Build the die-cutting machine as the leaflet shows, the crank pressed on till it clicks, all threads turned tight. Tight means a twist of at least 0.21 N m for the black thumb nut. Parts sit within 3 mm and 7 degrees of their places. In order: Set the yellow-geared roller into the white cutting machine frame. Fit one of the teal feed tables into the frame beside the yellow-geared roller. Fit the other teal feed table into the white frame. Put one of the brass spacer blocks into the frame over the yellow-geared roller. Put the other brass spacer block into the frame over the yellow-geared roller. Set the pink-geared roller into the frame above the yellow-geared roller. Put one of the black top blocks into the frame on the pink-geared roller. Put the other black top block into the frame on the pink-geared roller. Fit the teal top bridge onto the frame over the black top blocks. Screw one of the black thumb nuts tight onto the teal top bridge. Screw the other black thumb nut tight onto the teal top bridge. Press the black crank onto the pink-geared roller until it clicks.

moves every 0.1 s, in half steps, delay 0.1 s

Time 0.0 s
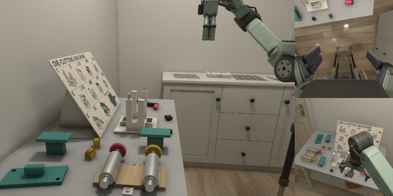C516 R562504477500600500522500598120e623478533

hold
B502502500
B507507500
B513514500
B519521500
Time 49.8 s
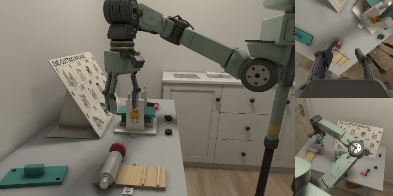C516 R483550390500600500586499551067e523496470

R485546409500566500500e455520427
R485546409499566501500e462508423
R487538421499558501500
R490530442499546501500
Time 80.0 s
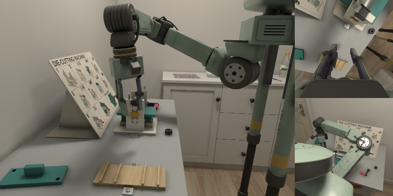C516 R488552399511599504596489527044e510496481

R455518446499570504500e470522462
R446518449502568504500e472512456
R438518449503570505500
R429518450503570505500
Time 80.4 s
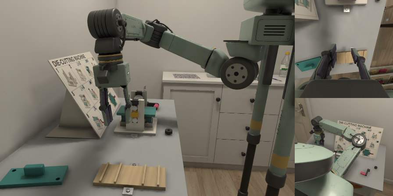C516 R477556387509600499596492475044e504498471

R421518450502570504500
R414518452503568505500
R408518452503568505500
R404518451502570507500
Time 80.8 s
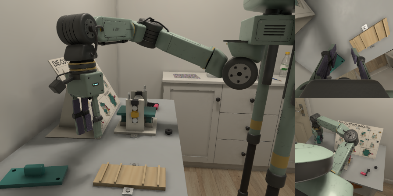C516 R456561375505600498565496424044e498499455

R405518453502568507500
R408518455503566505500
R424516462503556505500
R445514472502544504500
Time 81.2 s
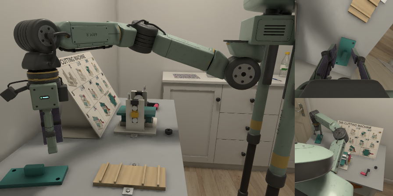C516 R439565366502600499527499404044e494504435

R470516486502524504500
R484520494
R493516499
R497510500
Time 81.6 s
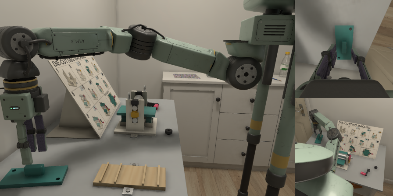C516 R433569363500600500512500401044e494507430

hold
hold
hold
hold
hold
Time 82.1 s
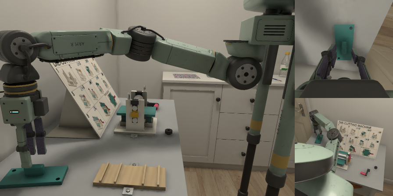C516 R433569363500600500512500401044e494507430

R501516499
R503532500
R501538501
R500532500499500499464
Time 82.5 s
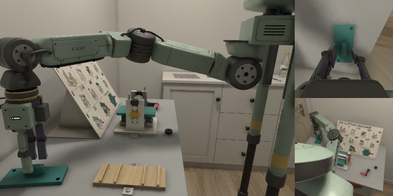C516 R433574363500600500512500401044e493509431

R501526499
R500516500
hold
hold
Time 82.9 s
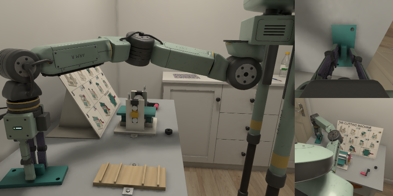C516 R433578363500600499512499401024e493511431

R500500500
hold
hold
hold
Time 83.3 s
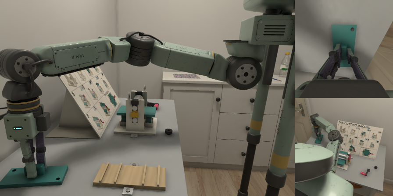C516 R433578363500600499512499401016e493511431

R500478500
R501454501
R506428508
R514416518500504500500
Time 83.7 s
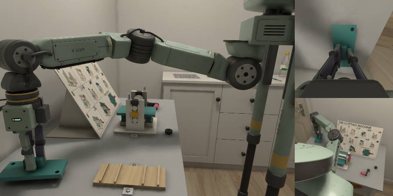C516 R434570364500600499512499401016e494507432

R525424536500520500500
R538444550501538499500
R547458567501548499500e516470587
R555464576501550499500e517490601
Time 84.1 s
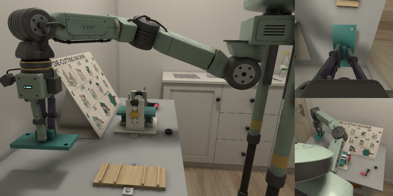C516 R441556374499600500488500401016e497497446

R558466582499552499500e518502605
R560464583500554497500e527502602
R560466580500552497500e536488589
R558466579501552499500e537494584
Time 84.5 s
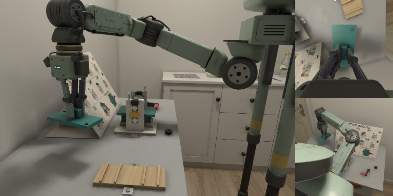C516 R454548392499600499450499413016e504495468

R558466582501552499500e543494581
R558466582500552497500
R560464583500552497500e562476575
R561464582500552497500e558496573
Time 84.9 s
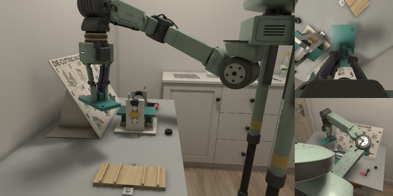C516 R468540410499600500421499439016e516492486

R558466579500552497500e559502569
R557466583500554497500e573488566
R558464582501552499500e582476558
R558466579501552499500e586478553
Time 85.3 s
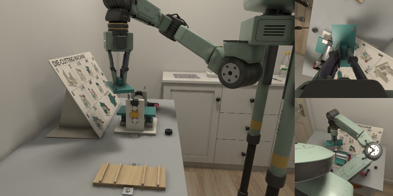C516 R480533428499600500403499474016e532490501

R551476572500554497500
R543490560500550497500
R532518545500530500500
R521540530500510500500
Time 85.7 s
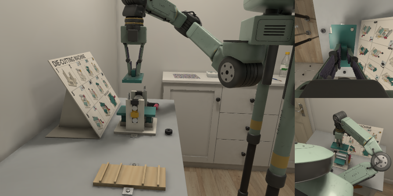C516 R490532441499600500400499507016e548487509

R509540514
R502528504
R500516500
R500510500
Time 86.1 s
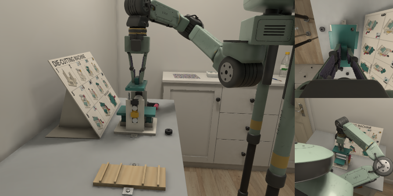C516 R492538443500600500400500508016e549490511

hold
hold
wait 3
R500502500
R500506500
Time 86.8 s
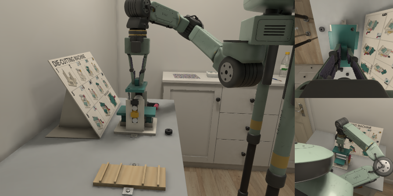C516 R491539443500600500400500508016e549491511

R501508501
R501510501
R500510500
R500510500
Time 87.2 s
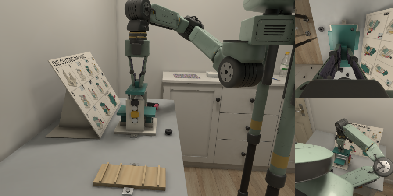C516 R492542443500600500400500508016e549491512

R500510500
R500510500
R500510500
R500512500
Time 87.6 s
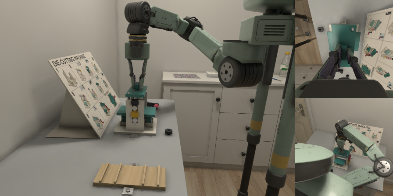C516 R492544443500600500400500508016e549492512

R500510500e495510503
R500510500
R500508500
hold
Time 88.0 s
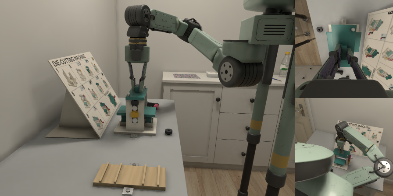C516 R492546443500600500400500508016e549494513

hold
R500500500500500500511
hold
hold
hold
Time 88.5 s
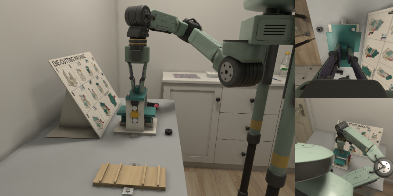C516 R492546443500600500400500508026e549494513

R500496500
R500478500
R500458500
R500448500
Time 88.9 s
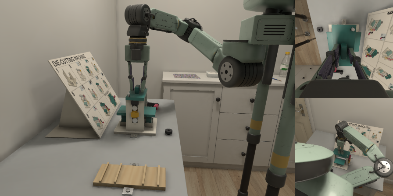C516 R492543443500600500400500508027e549492512

R500446500
R500458500
R500474500
R500486500
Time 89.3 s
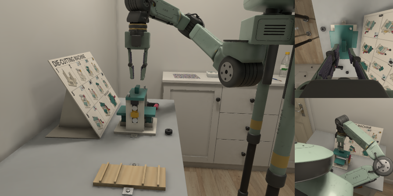C516 R492532443499600500400499508027e550488510

R500492500
hold
hold
hold
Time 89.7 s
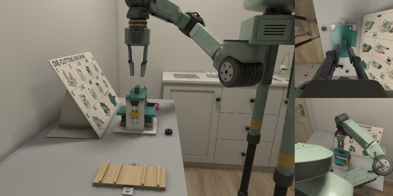C516 R492531443500600500400500508027e550487510

B495498500
B482493500
B468488500
B460484499
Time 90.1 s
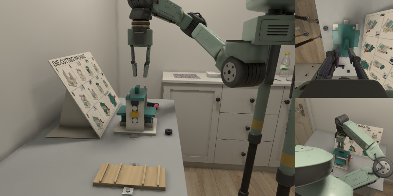C516 R502531445500600500400500508027e557487511

B463485499
B473489500
B488495500
hold
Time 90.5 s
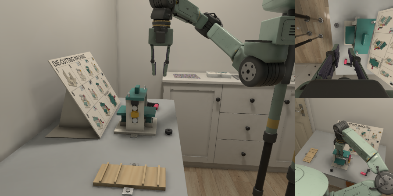C516 R513531447499600500400499508027e571487514

hold
hold
hold
hold
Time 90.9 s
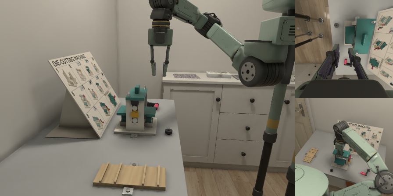C516 R512531447499600500400499508027e570487513

hold
R495510517500490500525
R489520539500480500500
R482530559500468500500
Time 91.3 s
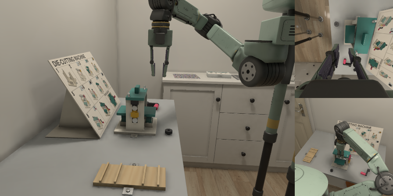C516 R510533451499600500400499500034e571491516

R477538573500460500500
R476544583500456500500
R475546588500452500500e532534524
R473544586501452501500e532524518
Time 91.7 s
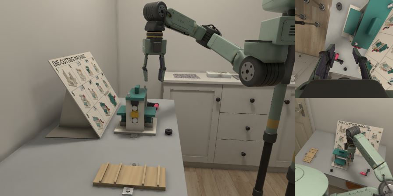C516 R505543468500600499405500468052e576501522

R475544588501452501500e526534518
R475546588501452501500e522520512
R474546589501452501500e520518510
R475542585501454501500e512530511
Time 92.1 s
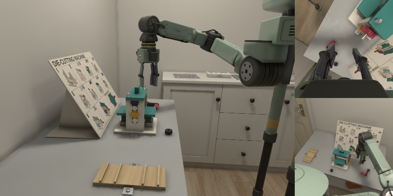C516 R500553488500600499423499436052e581507525

R475544585501452501500
R473546586501452501500
R474546589501452501500
R473544586501452501500
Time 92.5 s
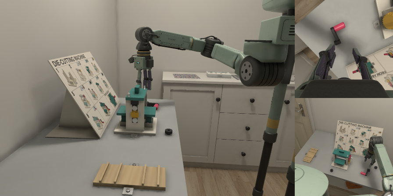C516 R494563507500600499451499413052e581516527

R474542579501456501500
R479538562501464501500
R485530543501474501500
R493522523501486501500
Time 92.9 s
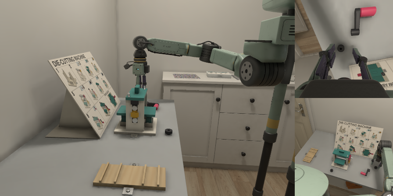C516 R490571521500600499477499403052e580521527

R498518509
R499514501
R497508500
hold
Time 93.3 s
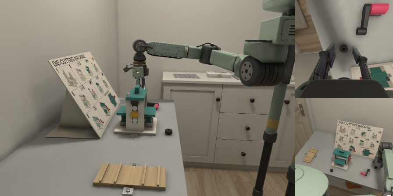C516 R490574522500600499479499402052e580522527

R500500500
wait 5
R499500499
hold
hold
hold
R499512499
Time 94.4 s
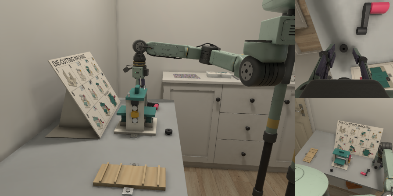C516 R490574522500600499479499402052e579522527

R497524500
R497526500
R499522499500502500466
R499516499
